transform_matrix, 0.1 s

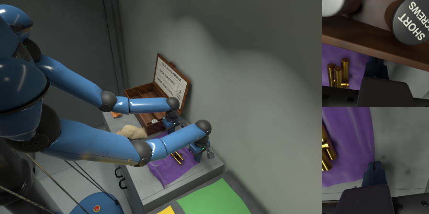R 640 -195 13, 1 0 -100, 100 8 1, 2. L 611 11 13, 0 -1 -100, 100 7 0, 2. Base. Camera 171 -632 880, 38 66 -65, 87 -50 0
right matrix: -0.076 0.997 0.007 0.640 0.997 0.076 -0.003 -0.195 -0.004 0.006 -1.000 0.013; gripper: 0.002
left matrix: -0.071 0.997 0.004 0.611 0.997 0.071 -0.006 0.011 -0.006 0.004 -1.000 0.013; gripper: 0.002
base: 0.000 0.000 0.000

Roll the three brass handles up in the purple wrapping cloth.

right matrix: -0.076 0.997 0.025 0.637 0.997 0.076 0.001 -0.195 -0.001 0.025 -1.000 0.015; gripper: 0.000
left matrix: -0.070 0.997 0.032 0.609 0.998 0.071 -0.004 0.011 -0.006 0.031 -0.999 0.015; gripper: 0.000
